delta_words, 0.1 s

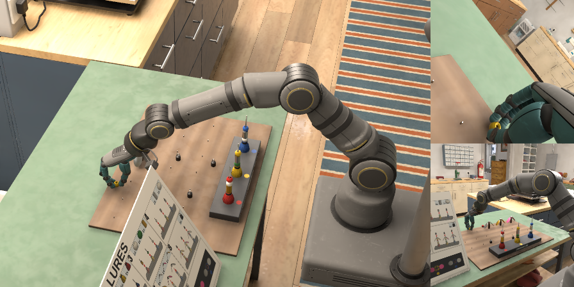R -203 1204 1182, 0 100 0, -100 0 7, 7, tips 12 30 104, 20 49 106, 5 50 106. Base. Camera 1232, 2 67 74, 100 -3 0

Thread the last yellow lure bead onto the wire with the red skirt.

R right 37 up 34 near 8 cw 5 close 7t501509498i499494498m500494498 B500500500
